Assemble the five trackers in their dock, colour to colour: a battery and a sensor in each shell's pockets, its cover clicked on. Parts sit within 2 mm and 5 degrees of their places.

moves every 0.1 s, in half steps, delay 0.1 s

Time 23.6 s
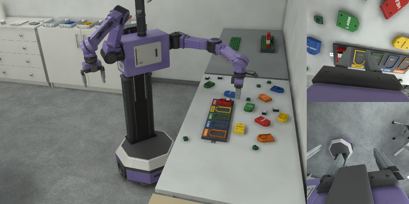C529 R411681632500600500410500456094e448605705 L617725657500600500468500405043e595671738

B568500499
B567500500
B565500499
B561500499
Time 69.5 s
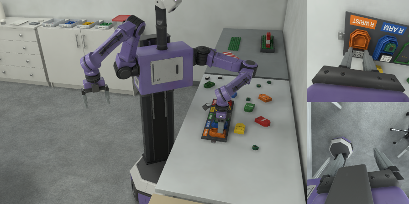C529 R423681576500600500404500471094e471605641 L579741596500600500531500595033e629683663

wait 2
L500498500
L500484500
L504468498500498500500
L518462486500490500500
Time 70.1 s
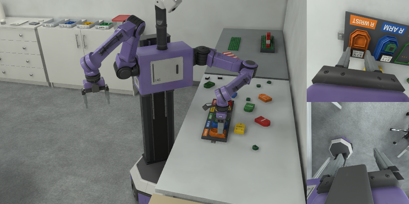C529 R423681576500600500404500471094e471606641 L579741596500600500531500595043e629682663

L540468469500478500497e498494496
L578480438500456500500
L614492408500436500500
L641504386500422500500
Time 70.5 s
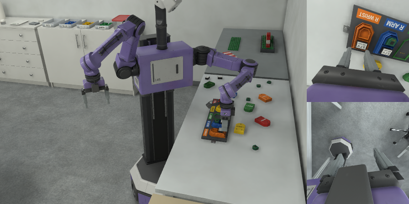C529 R422681576500600500404500471094e471605641 L584735592500600500520500598040e629681663

L649512380500418500500
L632526396499426498500
L605538417497440499500
L566540449497462499500
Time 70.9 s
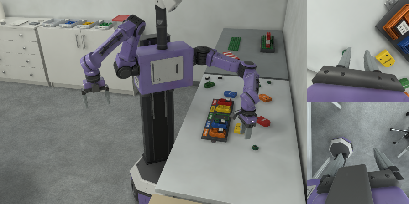C529 R423681576500600500404500471094e471605641 L610738571499600501471499596040e621681652

L534534475
L513520491
L504510498498498496500
hold
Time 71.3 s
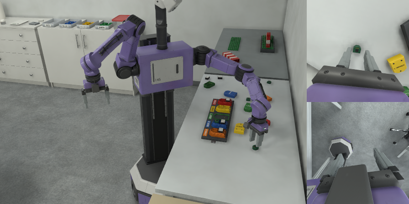C529 R423681576500600500404500471094e471605641 L616743566499600500460499592040e619682650

hold
L500500500500500500500
hold
hold
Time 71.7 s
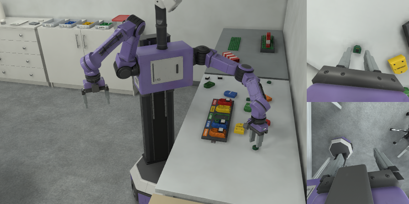C529 R423681576500600500404500471094e471605641 L616743566501600500459500591040e619683650

L499520498
L501538497e492524498
L499538498
L502524499500500500460
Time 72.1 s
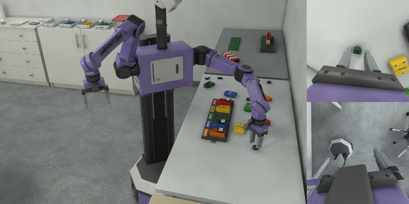C529 R423681576500600500404500471094e471605641 L616746566500600500460500591040e618684650

hold
hold
hold
L500496500
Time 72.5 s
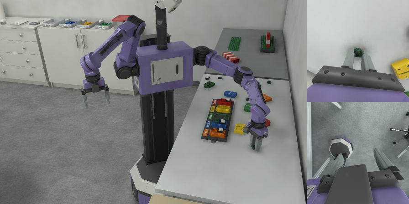C529 R423681576500600500404500471094e471605641 L616749566500600500460500591025e618686649

L500472500
L496442502
L483426511500506500500
L466426525500514500500
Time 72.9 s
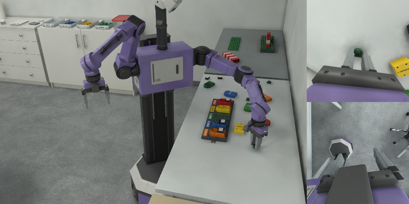C529 R423681576500600500404500471094e471605641 L616745566500600500460500591025e618684650

L434442546500530500500
L405458569501544502500
L380478586503556501500e533498546
L368490597503560501500e528502540
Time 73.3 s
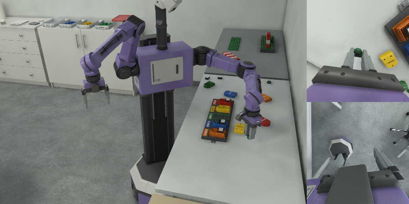C529 R423681576500600500404500471094e471605641 L607734572501600499473501596025e623679655

L363498600503562501500e518508529
L365500599503562501500
L376502591503558501500
L395508576501548502500
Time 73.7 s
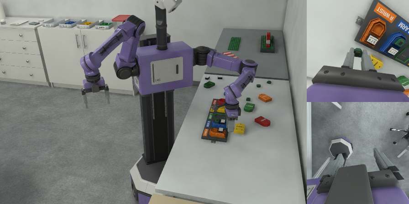C529 R423681576500600500404500471094e471605641 L585733588501600499508501600025e627680661

L428516552501534502500
L458524531
L481526515
L494522506
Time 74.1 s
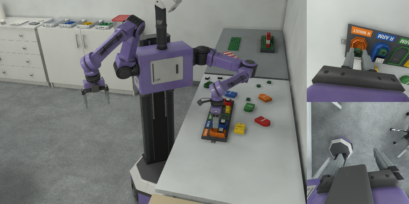C529 R422681576500600500404500471094e471605641 L571735598500600500530500595025e627681661

L498512501500502500500
hold
hold
hold
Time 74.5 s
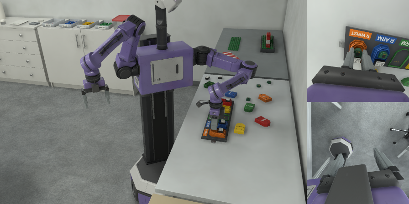C529 R423681576500600500404500471094e471605641 L570738599500600500531500595025e627682661

L498506501
L498514501
L498518501
L500518500
L500514500
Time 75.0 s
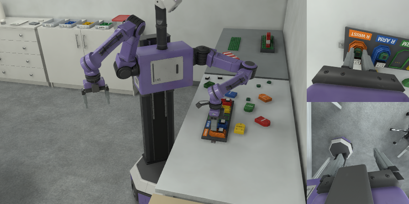C529 R423681576500600500404500471094e471605641 L570739599500600500531500595025e627683661

L500510500500500500510
hold
hold
hold
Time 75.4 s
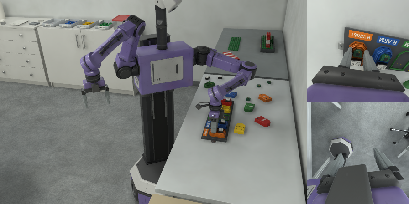C529 R423681576500600500404500471094e471605641 L570741599500600500531500595035e627683661

L500494500
L500470500
L500440500e504480500
L500424500
L501426502
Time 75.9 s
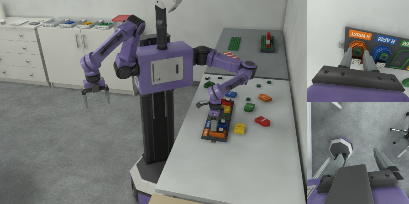C529 R423681576500600500404500471094e471605641 L570737599500600500531500595035e627682660

L500442500
L500460500
hold
L500490500
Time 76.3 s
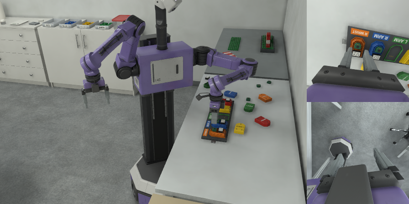C529 R423681576500600500404500471094e471605641 L570727599500600500531500595035e627677660

hold
hold
hold
B500500501
B500500509
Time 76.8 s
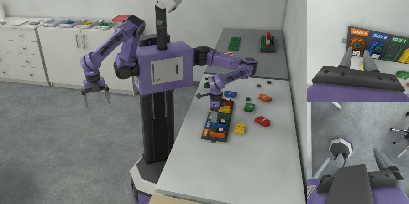C529 R423681576500600500404500471094e471605641 L570726599500600500531500595035e627677660

B500500523
B500500540
R504498500 L504500503 B500500554
R506498499 B500500564
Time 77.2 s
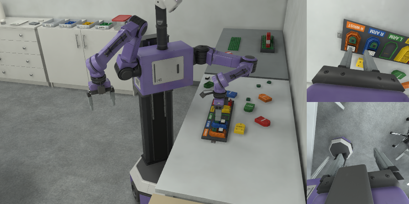C529 R432682570500600500407500463094e474605640 L578726605500600500524500597035e629677668

L503500503 B500500570
B500500571
B501500568
B501500560
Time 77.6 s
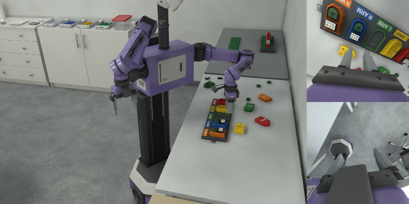C529 R461681558500600500417500445094e486606635 L596726623500600500503500600035e633677695

B501500550
L498500498 B501500536
R496500500 B501500520
B497500509
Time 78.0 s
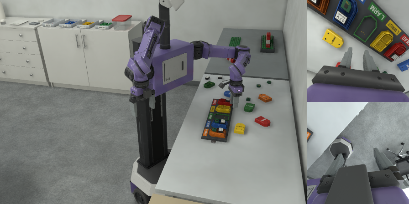C529 R480681554500600500425500434094e496606634 L605726636500600500490500599035e632677714

R494502498 L498500496 B487500512
B472499522
R496496508 L498496506 B457499530
R496492512 B447499535
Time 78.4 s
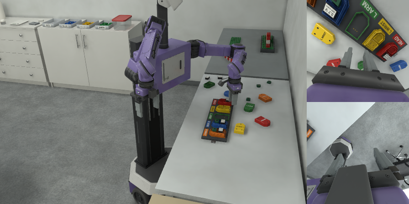C529 R485682560500600500431500428094e494605641 L602726651500600501482499598035e622677733

B443499542
B443498545
B447499542
L502502498 B457499534
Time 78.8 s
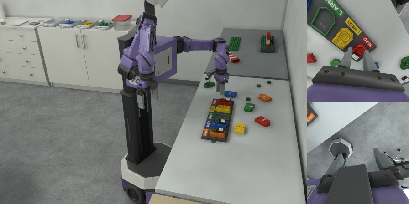C529 R485681575500600500440500420094e487605654 L591725680500600500470500595035e605677759

B470500524
B485501511
R504504493 L504504493
hold
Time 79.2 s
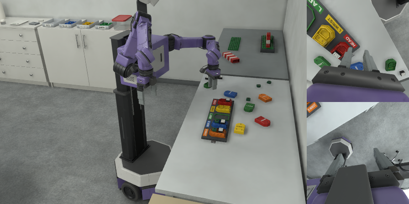C529 R483681582500600499444500417094e480605663 L584725693501600500465501593035e590677776

hold
hold
hold
hold
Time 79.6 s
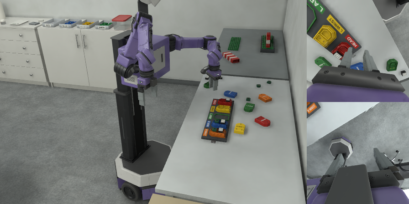C529 R484681581500600500444500417094e480605662 L584726692500600500465500593035e590677775

hold
hold
hold
hold
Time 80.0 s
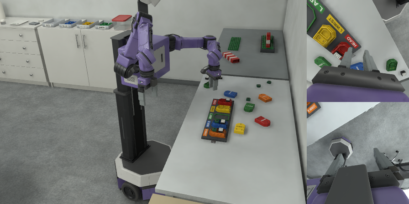C529 R485681581500600500444500417094e480605662 L584726692500600500464500593035e590677776

L499508514500498500500 B500500500
L502518533500494500500
L506530581500486500500
L509536630500476500531
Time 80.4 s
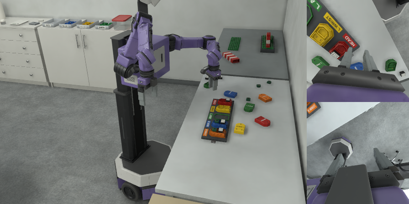C529 R485682581500600500444500417094e480605662 L585728697500600500461500592035e589678781

L512540676500468500500
L511542700500462500500
L511540710500460500500
L509538702502462502500
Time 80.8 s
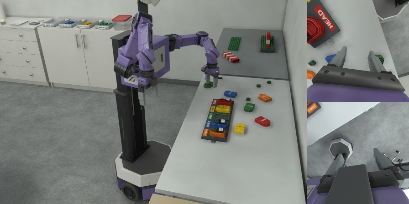C529 R485681581500600500444500417094e480605662 L587734724501600499446501584066e581677804

L506536664502468502500
L505536619502478500500
L503532568502488500500
L502524531502494500500
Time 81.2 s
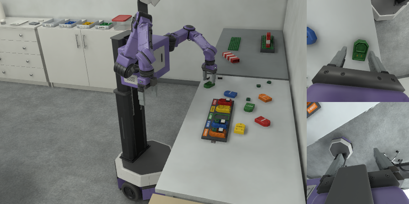C529 R484681581500600500444500417094e480605662 L588740750500600499433501574066e559671827

L502514511
L502506502
hold
hold
